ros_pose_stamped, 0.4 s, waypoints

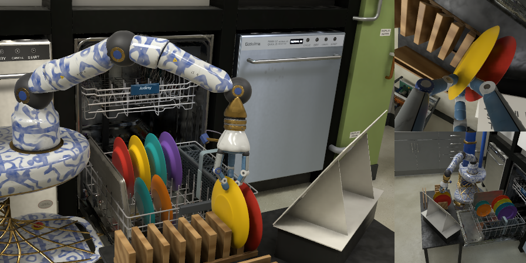R 473 -474 644, -13 -24 -96, 99 -1 -14, 1, tips 0 -12 146, 5 3 147, -6 4 146. Base. Camera -203 -1510 1264, 45 82 -36, 89 -46 6
pose: {position: {x: 0.4729, y: -0.4743, z: 0.6443}, orientation: {x: 0.699, y: 0.702, z: -0.134, w: 0.037}}
gripper: {position: 0.0006}
thumb: {thumb_x: 0.0000, thumb_y: -0.0122, thumb_z: 0.1461}
index: {index_x: 0.0046, index_y: 0.0027, index_z: 0.1466}
middle: {middle_x: -0.0064, middle_y: 0.0037, middle_z: 0.1463}
base: {forward: 0.0000, left: 0.0000, turn_left: 0.000}

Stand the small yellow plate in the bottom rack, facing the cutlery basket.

pose: {position: {x: 0.4726, y: -0.4381, z: 0.7174}, orientation: {x: 0.699, y: 0.702, z: -0.134, w: 0.037}}
gripper: {position: 0.0009}
thumb: {thumb_x: 0.0000, thumb_y: 0.0002, thumb_z: 0.1395}
index: {index_x: -0.0123, index_y: -0.0075, index_z: 0.1346}
middle: {middle_x: 0.0089, middle_y: -0.0054, middle_z: 0.1357}
base: {forward: 0.0000, left: -0.0001, turn_left: 0.000}
